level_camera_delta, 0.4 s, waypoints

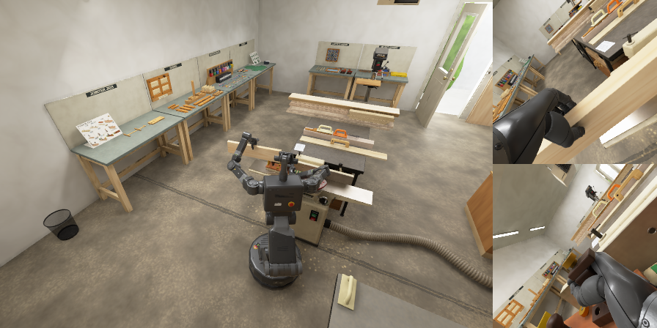R 390 1358 1876, -68 -10 72, 73 -10 68, 0, tips 13 45 120, 22 50 124, 4 49 124, -13 51 121, -29 52 108. L 63 1189 1886, 4 100 8, -45 9 -89, 23, tips 16 -27 124, 22 -66 126, 3 -65 126, -13 -64 121, -28 -63 109. Base. Camera 2289, -1 59 80, 100 1 0

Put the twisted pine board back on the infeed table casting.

R500502499500500501556t501463504i500533501m500533502r500525501l504537499 L500496499500500500485t505449469i498532485m501516492r501506498l500503499 B500500500
